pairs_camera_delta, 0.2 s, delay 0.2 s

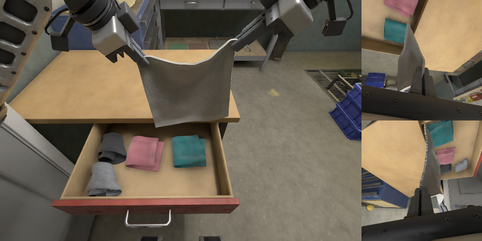R 126 -169 351, -55 29 78, -18 87 -45, 3. L -90 -141 376, 36 28 89, -24 -89 38, 3. Base. Head 0 49. Camera 1229, 0 -66 -75

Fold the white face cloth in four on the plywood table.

R: position x=-1 y=+19 z=+14 rotation rx=+2.3 ry=-10.0 rz=-7.1 grip=-3 | L: position x=-17 y=-4 z=-12 rotation rx=-2.3 ry=-0.1 rz=+13.4 grip=-3 | base forward=+0 left=+0 turn_left=+0.0 | head pan=-0.2 tilt=+0.1
